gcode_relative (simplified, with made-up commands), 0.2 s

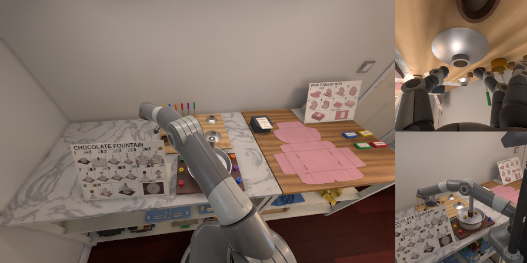R 736 316 77, 34 -49 -80, 85 52 4, 57, tips 0 -41 176, 30 121 160, 0 39 178, -30 124 157. Base. Camera 21 160 783, 70 3 -71, 4 -100 0

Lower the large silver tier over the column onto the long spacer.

G91 G1 X1.3 Y-1.7 Z-12.2 A0.0 B-0.2 C0.0 S57.9
